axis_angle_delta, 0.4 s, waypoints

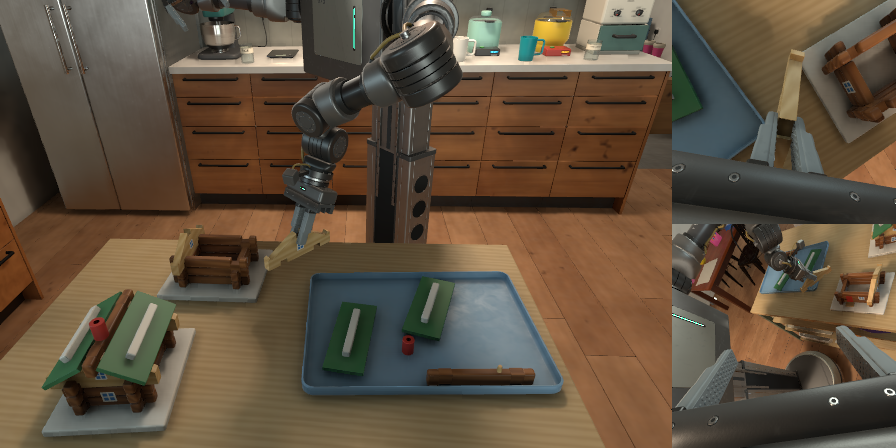R 420 -160 521, -15 79 -59, 92 -11 -38, 110. L 466 311 122, 40 4 -92, 10 -99 0, 16. Base. Camera 877 1036 639, -50 -70 -51, -81 58 -2

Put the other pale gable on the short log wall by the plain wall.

right position: 0.0 0.0 0.0
left position: 6.2 -6.8 2.4; rotation: 0.00 0.01 1.00 29.6; gripper: 0.0
base: 0.0 0.0 0.0
